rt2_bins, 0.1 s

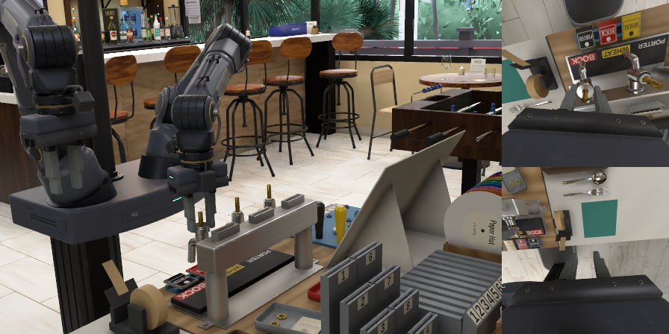R 430 -412 311, 0 0 -100, 0 -100 0, 30. L 476 -152 170, 0 0 -100, 30 95 0, 31. Base. Camera 1292 -952 579, -63 74 -25, 77 64 -4

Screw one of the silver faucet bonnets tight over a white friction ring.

0 128 128 128 128 128 128 186 128 128 128 128 128 128 157 128 128 128
